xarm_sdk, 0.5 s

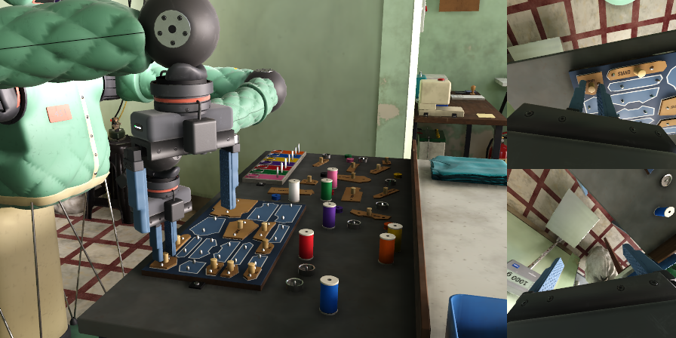R 842 -542 1041, 0 0 -100, 45 89 0, 110. L 621 -282 837, -3 3 -100, 26 97 2, 21. Camera 1152 -1035 1250, -40 88 -27, 91 41 -1
right.set_servo_cartesian([841.6, -541.9, 1041.3, 180.0, -0.2, 153.1])
right.set_gripper_position(847)
left.set_servo_cartesian([621.1, -282.3, 837.0, 178.9, -2.1, 164.9])
left.set_gripper_position(166)

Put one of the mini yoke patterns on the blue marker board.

right.set_servo_cartesian([841.8, -541.8, 1041.1, 180.0, -0.2, 153.1])
left.set_servo_cartesian([632.6, -267.5, 874.1, 179.9, -0.6, 162.1])
left.set_gripper_position(235)
